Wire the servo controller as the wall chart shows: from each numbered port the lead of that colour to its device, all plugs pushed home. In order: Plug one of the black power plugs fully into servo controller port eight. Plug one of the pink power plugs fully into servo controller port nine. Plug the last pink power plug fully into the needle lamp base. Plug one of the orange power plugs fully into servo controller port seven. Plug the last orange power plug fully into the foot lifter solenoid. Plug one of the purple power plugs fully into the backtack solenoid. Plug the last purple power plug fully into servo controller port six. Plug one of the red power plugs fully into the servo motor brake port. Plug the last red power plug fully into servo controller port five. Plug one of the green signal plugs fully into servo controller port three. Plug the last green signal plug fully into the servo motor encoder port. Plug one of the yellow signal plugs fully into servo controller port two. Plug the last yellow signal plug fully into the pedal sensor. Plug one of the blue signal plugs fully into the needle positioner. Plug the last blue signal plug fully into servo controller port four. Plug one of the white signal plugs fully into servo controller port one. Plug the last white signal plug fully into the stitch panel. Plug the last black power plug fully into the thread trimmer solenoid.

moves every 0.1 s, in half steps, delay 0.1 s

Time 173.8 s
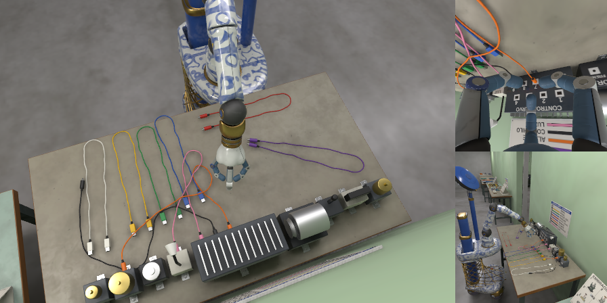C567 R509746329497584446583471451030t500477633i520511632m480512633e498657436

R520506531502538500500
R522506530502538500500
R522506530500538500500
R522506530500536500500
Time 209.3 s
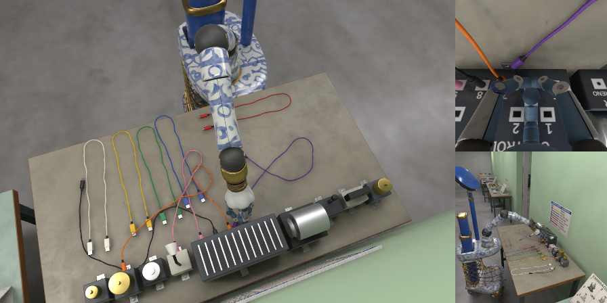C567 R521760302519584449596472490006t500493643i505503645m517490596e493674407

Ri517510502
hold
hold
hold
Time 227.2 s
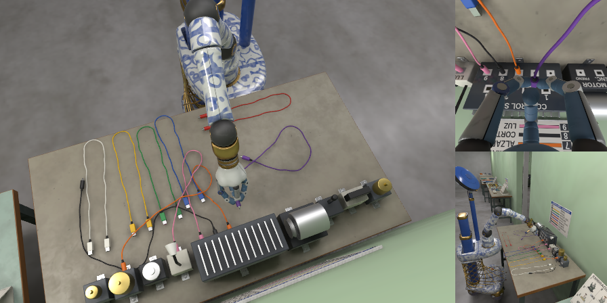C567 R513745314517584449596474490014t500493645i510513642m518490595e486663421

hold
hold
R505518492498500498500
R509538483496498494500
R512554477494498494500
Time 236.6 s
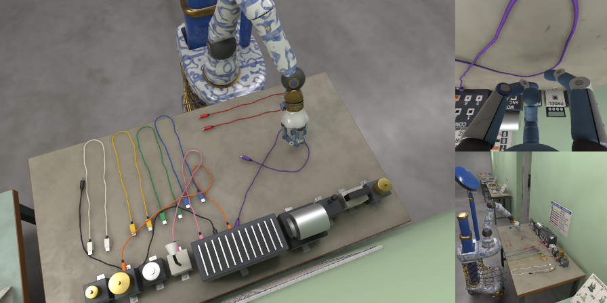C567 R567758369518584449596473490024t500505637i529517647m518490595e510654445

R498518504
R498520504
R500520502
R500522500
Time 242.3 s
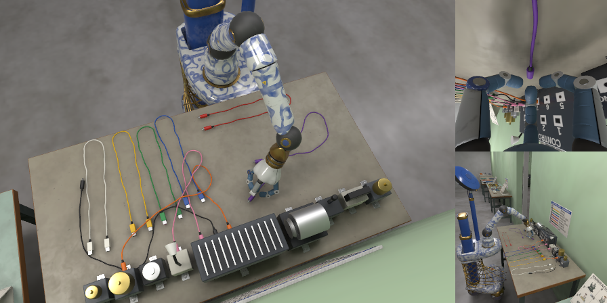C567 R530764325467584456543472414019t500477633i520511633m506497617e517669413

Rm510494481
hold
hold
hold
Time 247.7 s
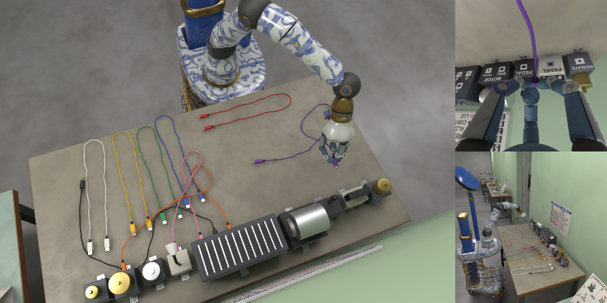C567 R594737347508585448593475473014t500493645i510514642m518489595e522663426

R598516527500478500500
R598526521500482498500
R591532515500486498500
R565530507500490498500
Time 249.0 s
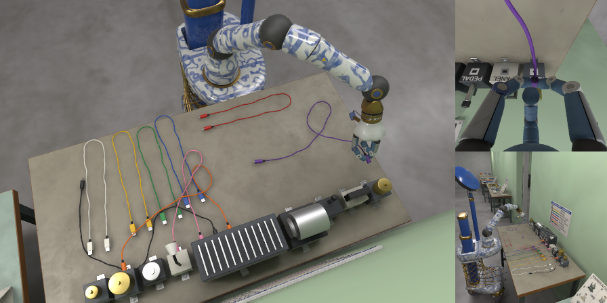C567 R622747352517585450596474489014t500493645i510514642m518489595e539676418

R508560477500500498500
R508552475
R508538475
R506520477
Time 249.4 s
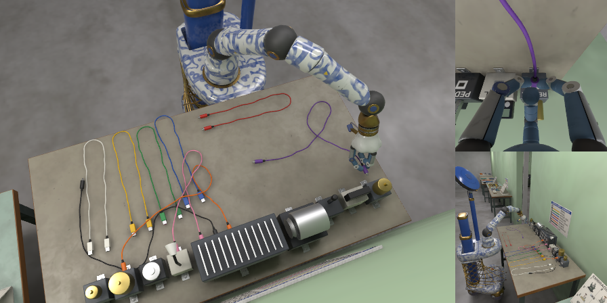C567 R624759347518585451596474489014t500493645i510514642m518489595e543682414

R506508479
R505502486
R503500490
hold
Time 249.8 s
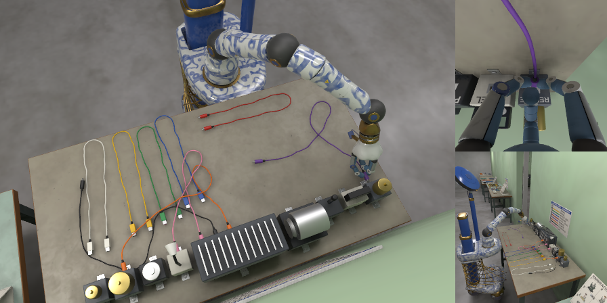C567 R626762343518585451596473489014t500493645i510514642m518489595e545686411

hold
hold
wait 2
R500498502496500498500
R500498502494498496500
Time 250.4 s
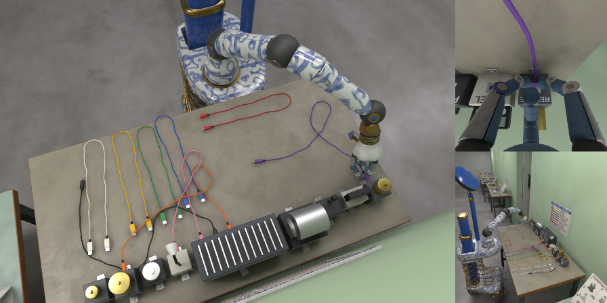C567 R626762343518585450596473489014t500493645i510514642m518489595e545686411

R502498500
R502498494498498500500
R502500494
R502500494
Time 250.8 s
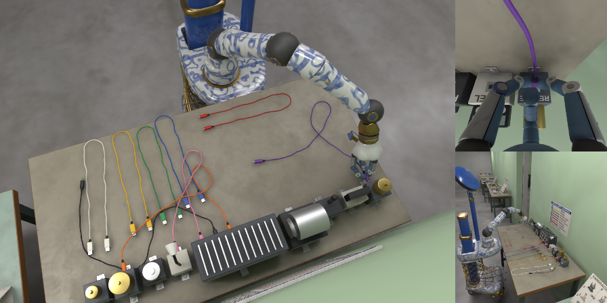C567 R626762342519583448596472491014t500493645i510514642m518489595e545685412

R503498490
R505498486
R503500488
R503502490
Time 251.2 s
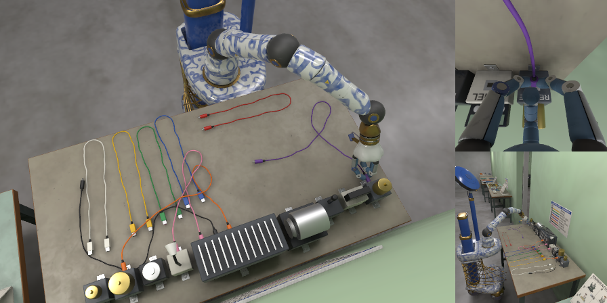C567 R626761341519583448596472491014t500492645i511512642m518489595e545686411

hold
hold
hold
R504500494
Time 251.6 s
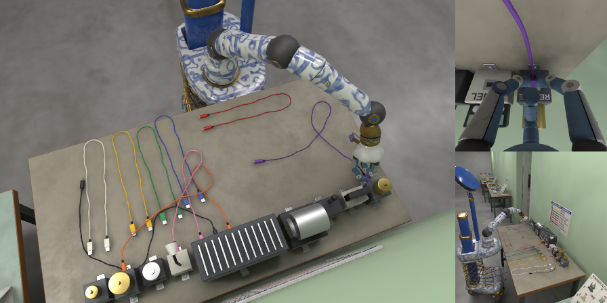C567 R627762341519583448596472491014t500492646i512510642m518489595e546687411

R505500492
R505502492
hold
hold
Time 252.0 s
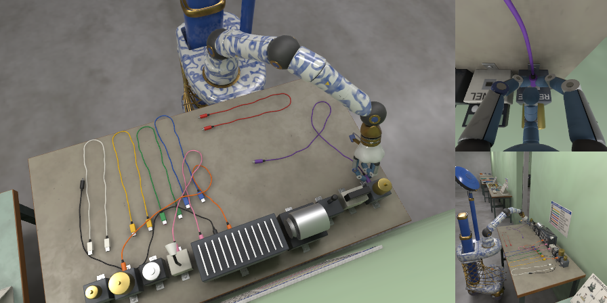C567 R627761340519583448596472491014t500491646i513510642m518489595e546687410

hold
Rt500485501i514508500
Rt500481501i516507501
Rt500481500i518508501
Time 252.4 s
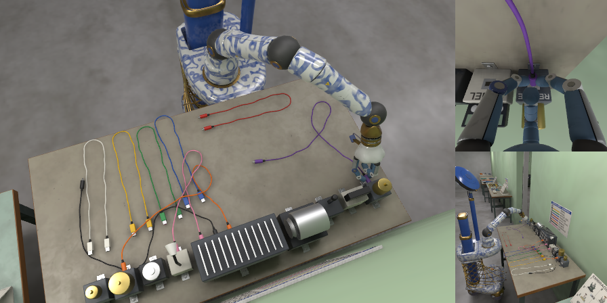C567 R627762340519583448596472491022t500485646i517511642m518489595e546688410

Rt500499497i511505503
Rt500511496i501500503
Rt500514497i496498503
Rt500509498i494497502
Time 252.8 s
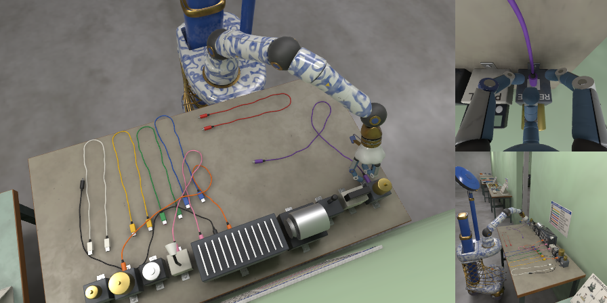C567 R627762339519583448596472491033t500482643i530517645m518489595e546688410

hold
hold
R497500510t500501500
R493500519502502500500
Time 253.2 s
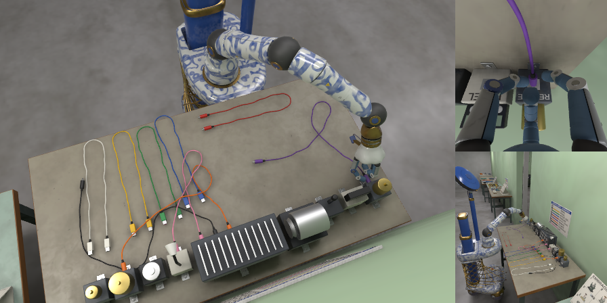C567 R627762340519583448596472491025t500488642i525514647m518489595e546688410

R492500523502502502500
R493502519
R495502512
hold
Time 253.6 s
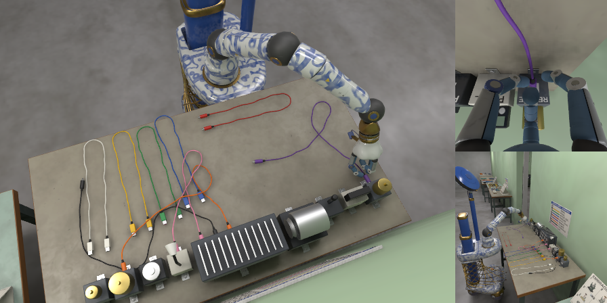C567 R626762344518584448596473490025t500488642i525514647m518489595e545685412

hold
hold
Rt500507500i488493501
Ri482490496
Ri481489494
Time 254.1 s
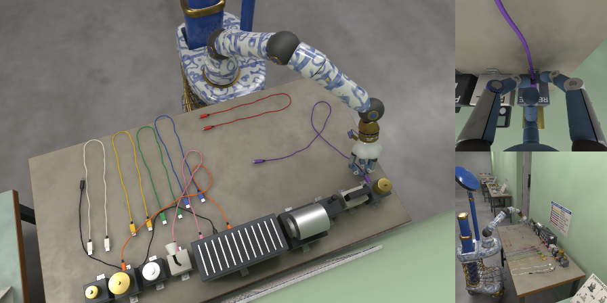C567 R626762344518584448596473490018t500492642i519511648m518489595e545685412

Ri484490493
Rt500507494i481488489
Rt500507494i480488488
Ri480487486
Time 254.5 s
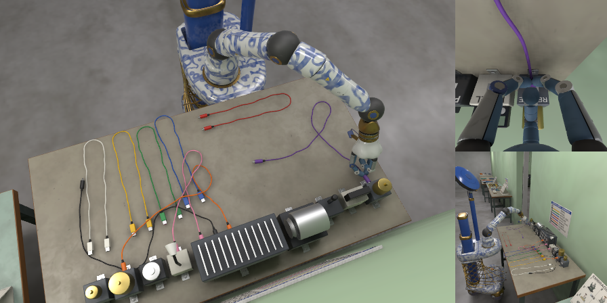C567 R626762344518584449596473490010t500492643i508505645m518489595e545685412

Rt500509493
Rt500511492
Rt500514490
hold
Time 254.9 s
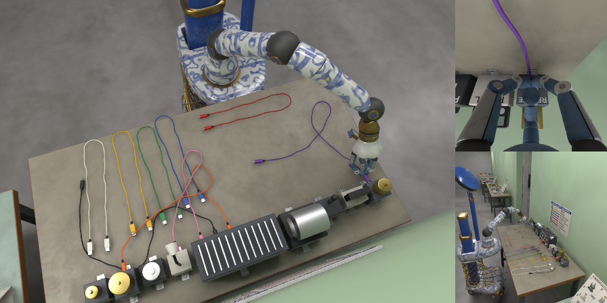C567 R626762345519584449596473490010t500492642i507505645m518489595e545685412

hold
R500498494
R503496492
R503496488
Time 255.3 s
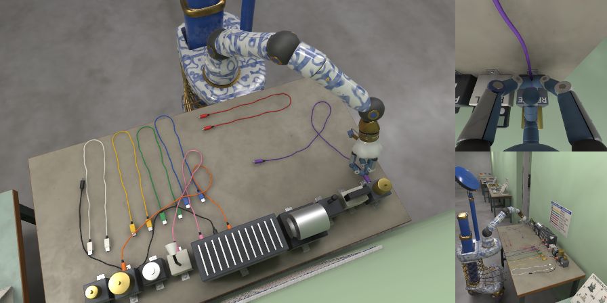C567 R626762345519584449596473490009t500492642i507505645m518489595e545685412

R503498484
R502498480
R504498480
R503500482
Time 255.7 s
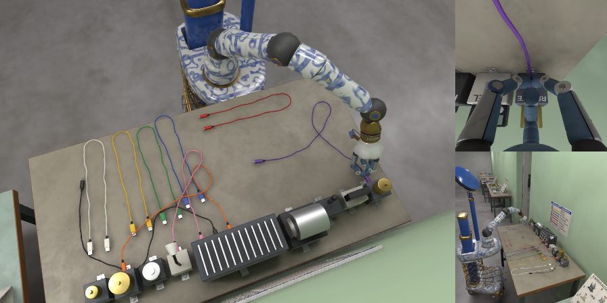C567 R627762343518584449596473490010t500492642i508505645m518489595e546686412

R501500484
hold
hold
Rt500508498
Rt500514493
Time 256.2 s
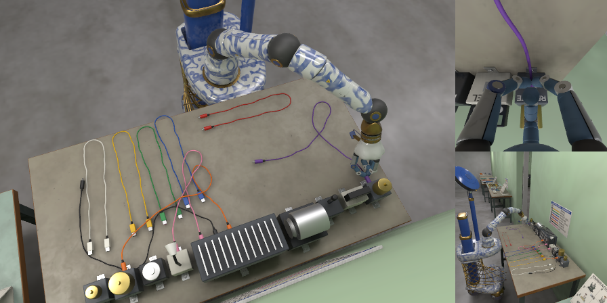C567 R627761343518584449596473490010t500492642i508505645m518489595e546687411

R501502484t500519488
Rt500522485
Rt500509491i496497496
Rt500481500i512506498
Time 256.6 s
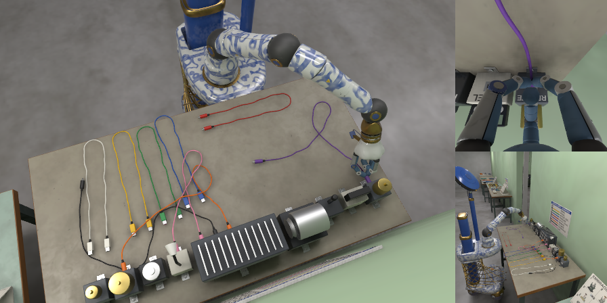C567 R627761343518584449596473490010t500492643i508506645m518489595e546687411

Ri513505498
Rt500482500i512506498
Rt500493500i512508498
Rt500502501i515510501
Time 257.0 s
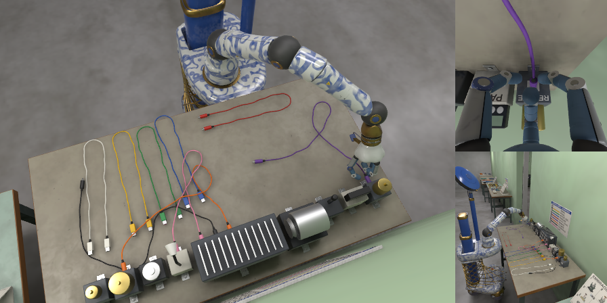C567 R627762341518584449596473490032t500473641i521511642m518489595e546687411

Rt500506501i509506504
Ri503502504
Ri498499503
Rt500502500
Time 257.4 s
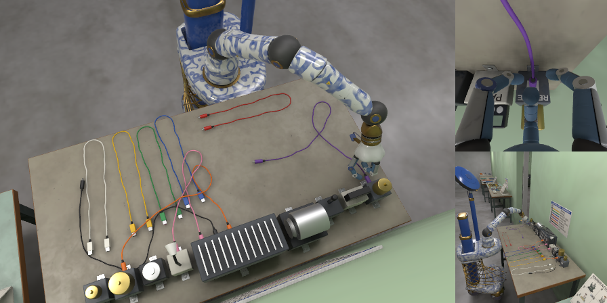C567 R627762341518584449596473490037t500478642i531518646m518489595e546687411

hold
Rt500501499
hold
R500498500
R498490504
R497480508
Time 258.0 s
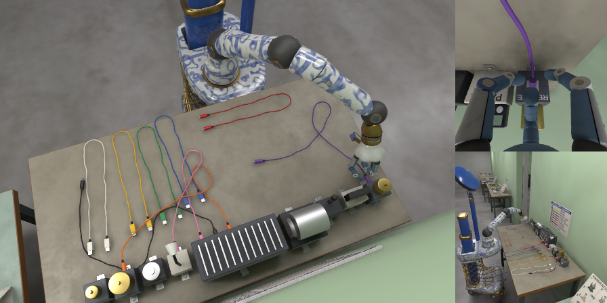C567 R627762341518584449596473490034t500480641i530517647m518489595e546687411

R494466521e484478507
R488454531
R483446545
R478448556
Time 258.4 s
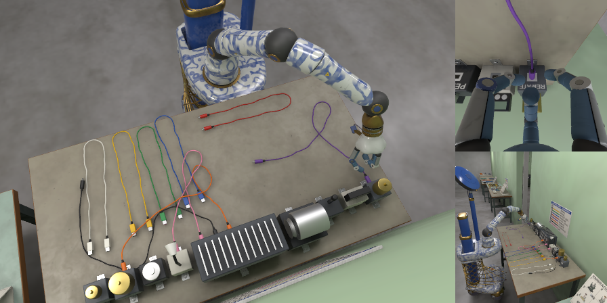C567 R625753346519584448596472490034t500480641i530517647m518489595e543682413

R478460560
R480474552
R487486537
R494494521
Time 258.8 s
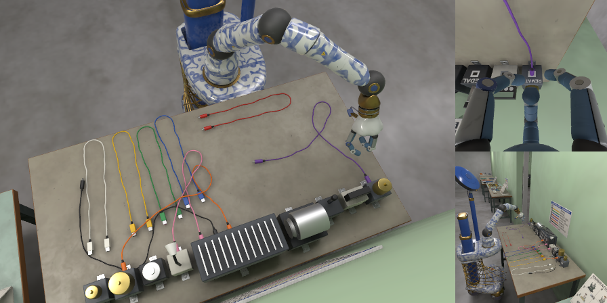C567 R621746358519583448596472490034t500480641i530517647m518489595e537673421

R497500508
hold
hold
hold
hold
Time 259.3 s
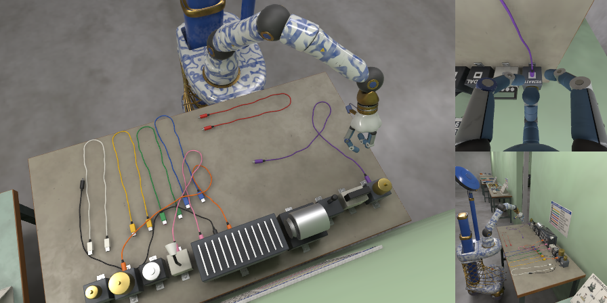C567 R621746360518584448596473490034t500480641i530517647m518489595e536671423

B500494500
B499484500
B499472500
R498498500 B499462500
